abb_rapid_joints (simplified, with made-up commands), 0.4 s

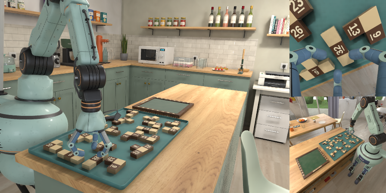R joints 110 40 110 12 32 32, -183 -449 887, 0 -1 -100, -88 -47 0, 47, tips 0 -32 132, 27 16 133, -27 15 133. Torso joints 291. Base. Camera -690 -880 1245, 87 43 -24, 45 -89 5
MoveAbsJ [109.8,40.1,110.0,12.2,32.4,31.5], v10, fine, tool0;
g_MoveTo 46.8;
Set_thumb [0.0,-31.7,132.4];
Set_index [27.4,15.7,132.8];
Set_middle [-26.9,15.3,132.8];
Set_torso [291.2];
Set_base [0.0,0.0,0.0];

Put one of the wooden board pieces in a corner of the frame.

MoveAbsJ [109.7,41.1,110.0,12.5,31.3,31.1], v20, fine, tool0;
Set_thumb [0.0,-31.8,132.4];
Set_index [27.5,15.7,132.7];
Set_middle [-26.5,15.7,132.9];
Set_base [0.0,0.1,0.0];
